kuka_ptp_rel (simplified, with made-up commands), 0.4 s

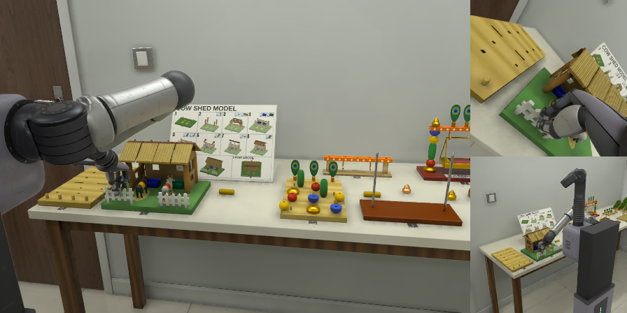R joints 103 32 53 125 -139 -70 116, 444 -35 839, 3 2 -100, 99 -11 3, 2, tips 12 31 104, 20 44 106, 5 46 105, -8 34 51. Torso joints 752. Base. Camera -542 -605 1296, 93 19 -32, 19 -98 -3

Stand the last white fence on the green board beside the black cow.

PTP_REL {A1 -1.41, A2 -0.27, A3 -0.73, A4 -0.66, A5 -2.19, A6 0.47, A7 1.28}
GRIP(0.4)
SET_thumb({thumb_x 3.4, thumb_y 21.9, thumb_z -13.3})
SET_index({index_x -3.6, index_y -11.4, index_z -5.2})
SET_middle({middle_x -0.8, middle_y -12.3, middle_z -6.8})
SET_ring({ring_x 0.0, ring_y 1.0, ring_z -1.9})
